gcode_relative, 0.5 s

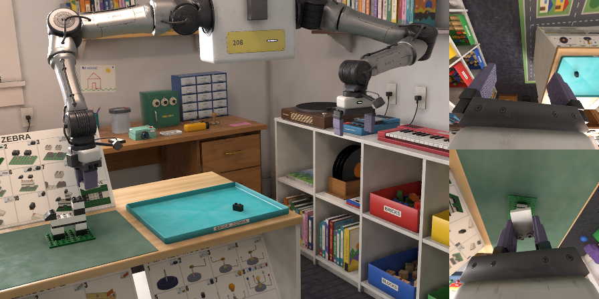R 263 -600 941, 0 0 -100, 91 42 0, 30. L 393 192 1039, 0 0 -100, 0 -100 0, 94. Base. Camera 1779 -664 1379, -93 29 -24, 31 95 -4

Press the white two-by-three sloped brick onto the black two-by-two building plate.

T1 G91 G1 X1.3 Y-29.1 Z-14.7 A-0.3 B0.3 C-15.5 S0.0
